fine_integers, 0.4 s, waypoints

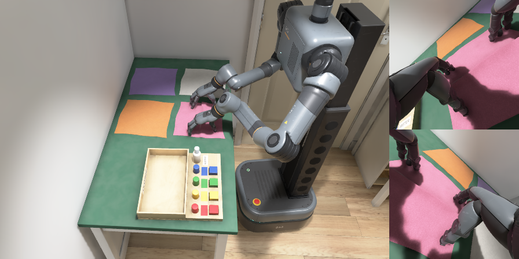R 447 -139 16, 1 0 -100, 99 -13 1, 96, tips 17 -11 122, 29 105 124, 6 107 124, -18 106 121. L 471 30 15, 2 0 -100, -99 14 -2, 96, tips 17 12 122, 29 -105 124, 6 -105 125, -18 -106 121. Base. Camera 602 1020 1051, -6 -69 -72, -100 9 0
44673,-13886,1573,23602,20700,138,9600,1652,-1148,12195,2900,10547,12368,560,10655,12442,-1786,10571,12149,47113,2986,1538,-20532,23607,-261,9600,1701,1156,12229,2896,-10500,12378,560,-10494,12479,-1789,-10587,12070,0,0,0

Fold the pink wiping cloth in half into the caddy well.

44716,-13932,1307,23642,20741,109,9600,1665,-1164,12191,2879,10538,12336,560,10555,12543,-1759,10567,12153,46996,2999,1227,-20611,23676,-14,9600,1772,1001,12316,2877,-10510,12421,560,-9999,12478,-1763,-10594,12071,-22,0,2
